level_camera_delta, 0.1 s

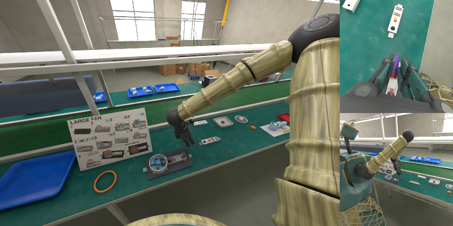R 116 537 453, 39 91 13, 31 0 -95, 17. Head -10 36. Camera 657, 0 58 81, 100 0 0

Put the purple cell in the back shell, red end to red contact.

R473500483506499483493 E501500
